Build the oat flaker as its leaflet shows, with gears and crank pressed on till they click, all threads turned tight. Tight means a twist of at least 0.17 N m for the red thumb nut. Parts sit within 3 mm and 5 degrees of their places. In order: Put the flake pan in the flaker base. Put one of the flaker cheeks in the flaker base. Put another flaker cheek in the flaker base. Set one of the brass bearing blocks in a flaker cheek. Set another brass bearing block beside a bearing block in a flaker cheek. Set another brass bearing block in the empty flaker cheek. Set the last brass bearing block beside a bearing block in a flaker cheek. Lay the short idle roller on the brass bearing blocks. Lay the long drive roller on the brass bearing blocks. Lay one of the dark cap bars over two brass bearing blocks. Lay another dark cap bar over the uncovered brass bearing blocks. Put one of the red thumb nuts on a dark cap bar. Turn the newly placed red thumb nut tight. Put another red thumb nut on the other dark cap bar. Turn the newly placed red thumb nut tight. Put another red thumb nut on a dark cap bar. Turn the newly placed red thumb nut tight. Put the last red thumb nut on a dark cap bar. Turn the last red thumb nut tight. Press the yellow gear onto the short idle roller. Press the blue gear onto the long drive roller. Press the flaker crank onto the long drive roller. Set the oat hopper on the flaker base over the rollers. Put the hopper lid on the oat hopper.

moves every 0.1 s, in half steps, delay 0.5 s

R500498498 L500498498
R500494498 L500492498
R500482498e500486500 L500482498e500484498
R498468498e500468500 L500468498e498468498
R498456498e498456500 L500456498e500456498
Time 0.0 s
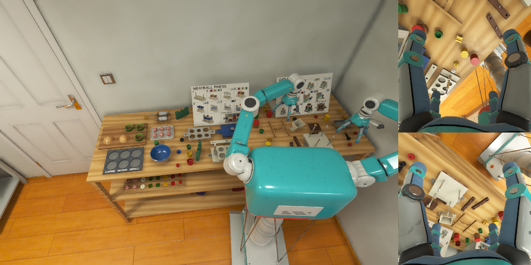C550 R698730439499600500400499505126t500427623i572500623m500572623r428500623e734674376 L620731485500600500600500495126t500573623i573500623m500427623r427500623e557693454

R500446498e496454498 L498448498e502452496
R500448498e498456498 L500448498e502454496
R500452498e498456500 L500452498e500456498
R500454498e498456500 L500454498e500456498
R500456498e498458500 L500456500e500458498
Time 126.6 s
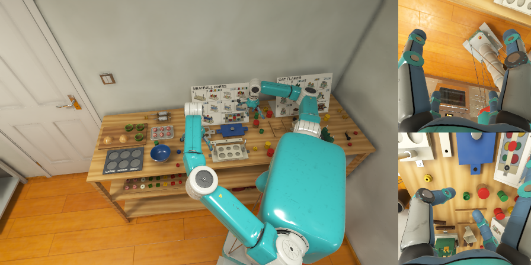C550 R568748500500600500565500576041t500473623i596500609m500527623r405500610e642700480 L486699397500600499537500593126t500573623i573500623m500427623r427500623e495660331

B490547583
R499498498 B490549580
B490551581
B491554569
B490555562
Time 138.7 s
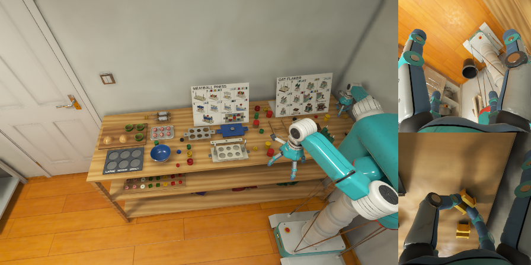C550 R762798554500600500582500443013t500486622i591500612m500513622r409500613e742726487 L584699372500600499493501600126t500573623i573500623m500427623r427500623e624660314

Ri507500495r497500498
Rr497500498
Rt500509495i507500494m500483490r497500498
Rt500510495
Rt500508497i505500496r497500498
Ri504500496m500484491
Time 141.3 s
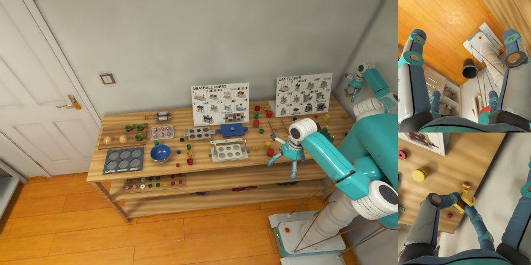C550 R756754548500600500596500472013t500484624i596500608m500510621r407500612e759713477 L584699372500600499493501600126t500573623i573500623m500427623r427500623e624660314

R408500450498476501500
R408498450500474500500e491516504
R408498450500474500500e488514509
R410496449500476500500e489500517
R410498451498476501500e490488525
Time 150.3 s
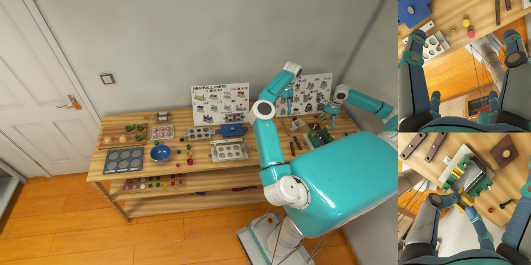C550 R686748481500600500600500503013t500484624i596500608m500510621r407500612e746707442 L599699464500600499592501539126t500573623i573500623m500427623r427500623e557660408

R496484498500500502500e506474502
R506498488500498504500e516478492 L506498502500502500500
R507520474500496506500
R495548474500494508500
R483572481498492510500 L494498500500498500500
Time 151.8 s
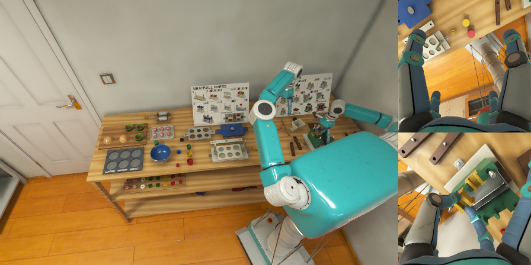C550 R683770473489599498599511511013t500484624i596500608m500510621r407500612e749716434 L600699464499600500592501539126t500573623i573500623m500427623r427500623e558660408

hold
R504496496500498502500
R506496492500498504500
R506498492
R504502496
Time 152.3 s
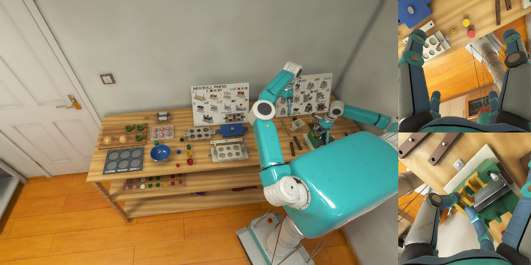C550 R682771473489599498599511511013t500484624i596500608m500510621r407500612e749717434 L599699464499600500592501539126t500573623i573500623m500427623r427500623e557660408

R500502498
hold
hold
hold
R500498500492500498500
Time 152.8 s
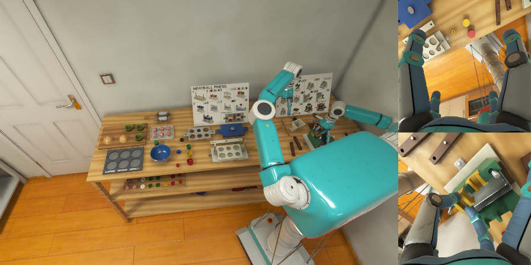C550 R683771472488599498598513512013t500484624i596500608m500510621r407500612e750716433 L599699464499600500592501539126t500573623i573500623m500427623r427500623e557660408

R500500500484500499500
R502504500482500499500
R502506500484502497500
R500508498
R500510498498500500500
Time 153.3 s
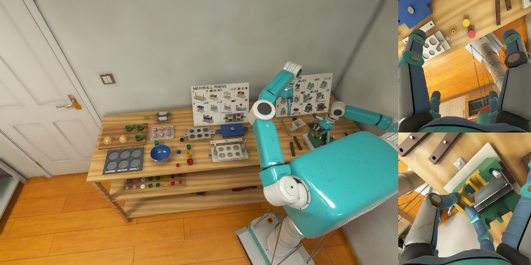C550 R683772472488599498598513512013t500484624i596500608m500510621r407500612e750716433 L599699464499600500592501539126t500573623i573500623m500427623r427500623e557660408

R502508498
R502504498
R500500500
R500498502
R500498502
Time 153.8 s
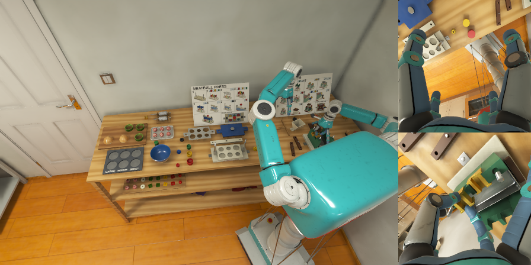C550 R683774472489598485599512510013t500484624i596500608m500510621r407500612e746718436 L599699464499600500592501539126t500573623i573500623m500427623r427500623e557660408

R500500498502500500500
R500502496512500502500
R502506494520500503500
R502508492518500501500
R502510494512500502500
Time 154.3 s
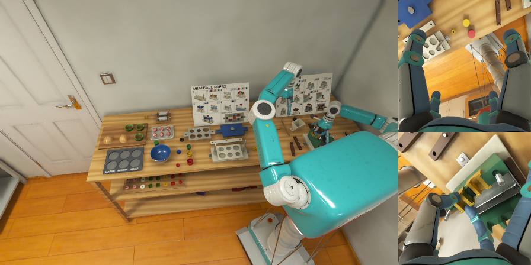C550 R683776473489598485599512510013t500484624i596500608m500510621r407500612e746719436 L599699464499600500592501539126t500573623i573500623m500427623r427500623e557660408

R500508498506500502500
R500506498
R500502498
hold
hold
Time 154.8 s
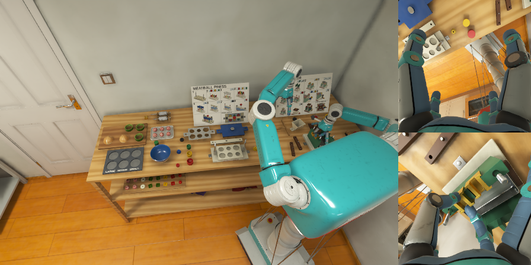C550 R683778472488599496599512511013t500484624i596500608m500509621r407500612e749719433 L599699464499600500592501539126t500573623i573500623m500427623r427500623e557660408

hold
Rt500505498i501500499m500493496r499500499
Rt500499500i501500500m500499500r499500500
Rt500498500i501500500m500502500
Rt500497500i499500500m500503500
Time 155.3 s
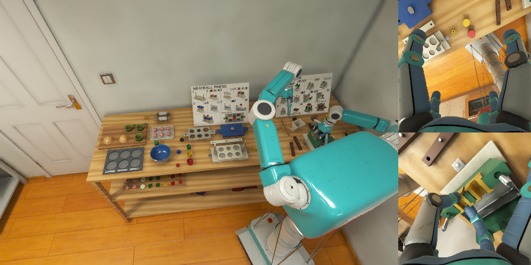C550 R683779472487599498598513512013t500484624i596500608m500509621r407500612e749720432 L599699464499600500592501539126t500573623i573500623m500427623r427500623e557660408

Rt500496500i500500499m500505500r501500501
Rt500492500i500500499m500510501r499500499
Rt500488499i501500500m500513501r497500498
Rt500487499i500500501m500512501r497500497
Rt500489499i500500501m500508501r497500497
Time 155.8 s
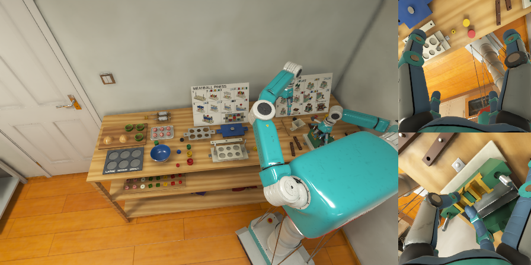C550 R683779472487599498598513512014t500483624i598500607m500510622r406500611e749720432 L599699464499600500592501539126t500573623i573500623m500427623r427500623e557660408

R500498498t500499500i499500501r497500497
Rt500504501r498500498
Rm500501500
Rt500503500
Rm500501500
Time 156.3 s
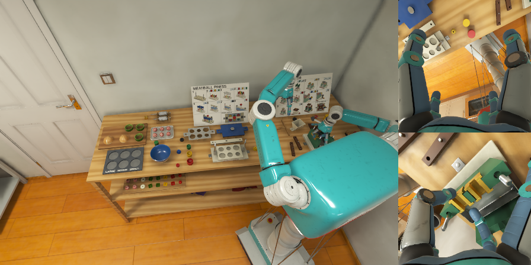C550 R683779472487599498598513512037t500472623i597500607m500522622r407500611e749720432 L599699464499600500592501539126t500573623i573500623m500427623r427500623e557660408

R502492498
R502486498
R500472498
R500456500
R500452500
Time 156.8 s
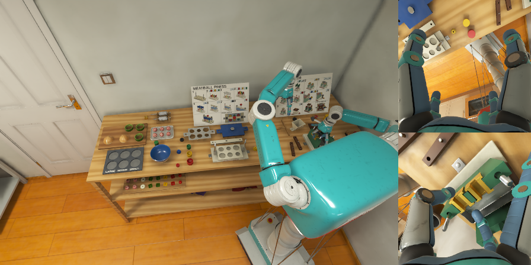C550 R683779472487599498598513512040t500473623i595500610m500526623r404500609e749720432 L599699464499600500592501539126t500573623i573500623m500427623r427500623e557660408

R502458498
R500472498
R500486500
hold
hold
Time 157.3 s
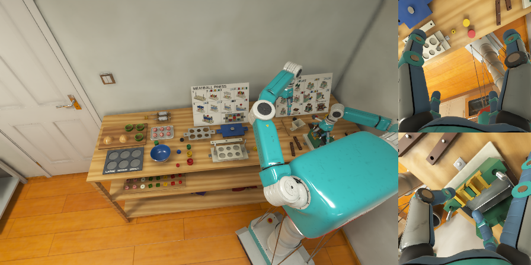C550 R683774472487599498598513512040t500473623i595500610m500526623r404500608e750717433 L599699464499600500592501539126t500573623i573500623m500427623r427500623e557660408

hold
R502480502502500498500
R502458510502502496500
R505432524502504490500
R507416536501504484500
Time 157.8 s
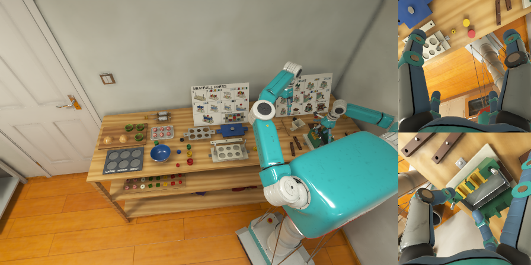C550 R683768472488599498598513512040t500473623i595500610m500526623r404500608e751715433 L599699464499600500592501539126t500573623i573500623m500427623r427500623e557660408

R507424536501504486500
R505444526500504490500
R504470512500502494500
R502488502
hold
